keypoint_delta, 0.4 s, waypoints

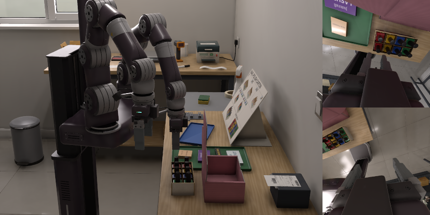R -57 531 1171, 0 100 0, -21 0 -98, 94. L 53 684 1453, 1 100 0, -1 0 -100, 30. Base. Camera 821, 0 34 94, 100 1 0

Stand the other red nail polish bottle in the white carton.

R500500501499499500499499500 L501442536499500500499500500 B500500500
